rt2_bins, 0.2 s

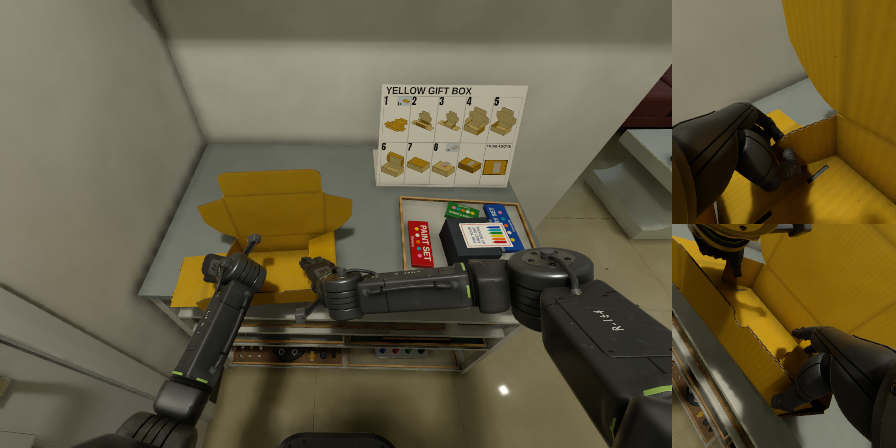R 449 50 814, 5 10 -99, 92 37 8, 81, tips 3 16 105, 22 111 91, 14 120 94, -11 105 94, -27 96 80. L 530 276 793, 47 1 -88, -16 -98 -9, 0, tips 18 -30 90, 17 -42 91, 6 -38 53, -9 -36 47, -18 -35 42. Base. Camera 126 -1 1456, 63 0 -78, 0 -100 0

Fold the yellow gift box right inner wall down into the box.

0 127 122 129 127 128 139 0 128 128 128 128 128 128 128 128 128 128 128 128 128 128 128 128 128 128 128 128 128 254 128 128 128 128 128 128 128 128 128 128 128 128 128 128 128 128 128 128
